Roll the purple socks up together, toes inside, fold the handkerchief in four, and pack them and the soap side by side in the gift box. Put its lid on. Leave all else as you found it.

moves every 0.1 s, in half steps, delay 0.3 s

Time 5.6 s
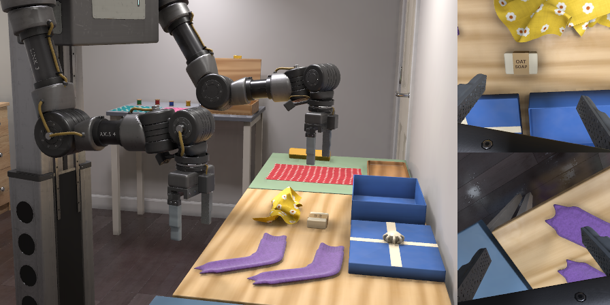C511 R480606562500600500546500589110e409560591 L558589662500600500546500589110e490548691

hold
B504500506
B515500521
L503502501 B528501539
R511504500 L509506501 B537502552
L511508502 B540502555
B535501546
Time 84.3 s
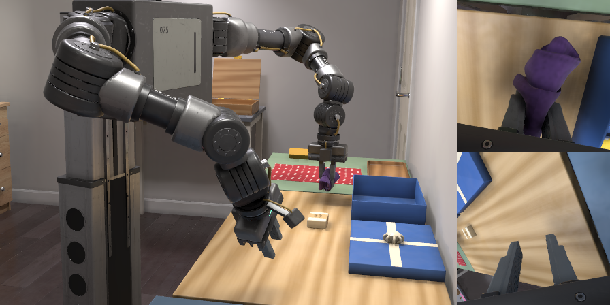C511 R521604535530577557465564432030e442522496 L573619714501600500594499466017e558515762

L550462484501486502500e519476473
L555486482501470502500
L563500481500444500500
L569502478500422500500
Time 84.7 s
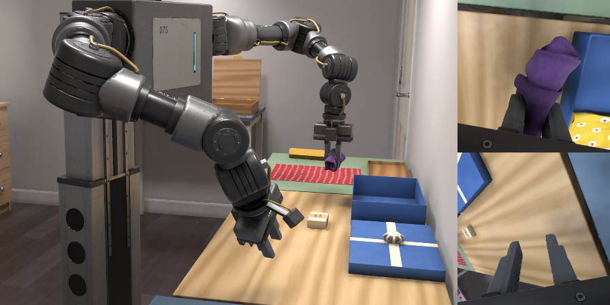C511 R520604536530577557465564432030e442522496 L577604712500600499594500467017e557509763

L575500478502402499500
L575500478502390499500e531500449
L573498477502384499500
L569498478499384498500
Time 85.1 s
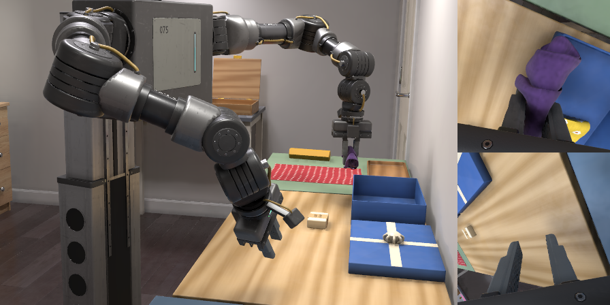C511 R521604535530577557465564432030e442522496 L590603709499600500600501503017e562508756

L561500479499394498500
L552500485500406500500
L537500489500430500500
L525500492502454499500
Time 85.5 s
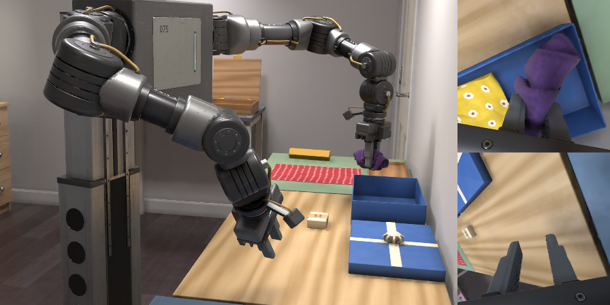C511 R521604535530577557465564432030e443522496 L605603704499600500568500573016e568509745

L511500495502476499500
hold
L501500502
hold
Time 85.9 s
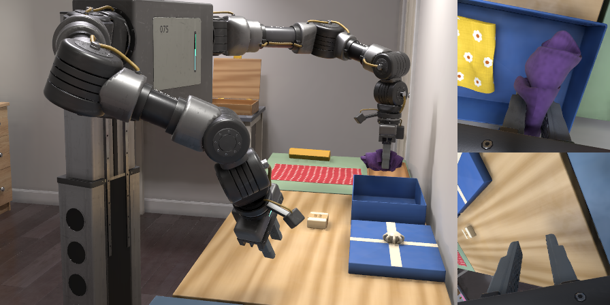C511 R521604535529577557465564432030e443522496 L614603702499600500523500597016e571512738

hold
hold
hold
L498518501
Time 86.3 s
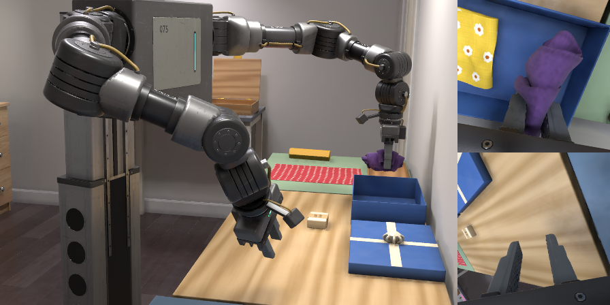C511 R521604535530577557465564432030e443522496 L614603702499600500519500598016e571512738

L498540501e500514494
L500568500
L502582499499500498500
L501584502
L502570504
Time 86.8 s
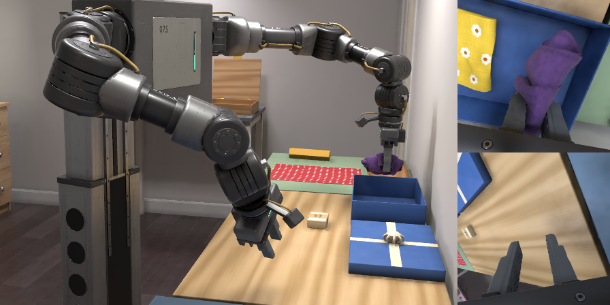C511 R520604535530577557465564432030e443522496 L614607702499600500520500598016e572513737

L503552512
L505538522
L507522534
L507512538500500500540
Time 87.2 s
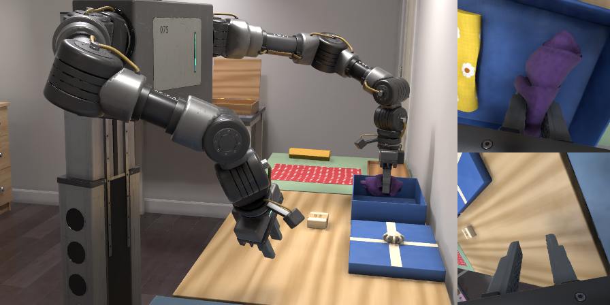C511 R521604535529577557465564432030e442522496 L614623702500600500520500598016e572522733

L506504530
L502502516
hold
L501498502
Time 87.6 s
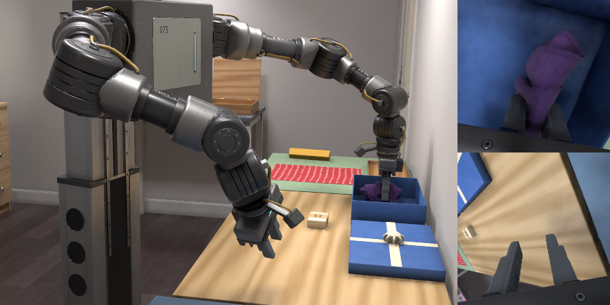C511 R521604535530577557465564432030e443522496 L616628708500600500520500598016e571526734

L500498500
hold
hold
L500478500
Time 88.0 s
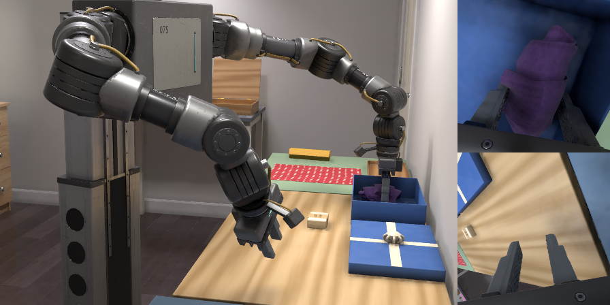C511 R521604535530577557465564432030e443522496 L616629710500600500520500598056e571526735

L500454500e498466516
L500426500e496452523
L498412501e495446524
L498412501
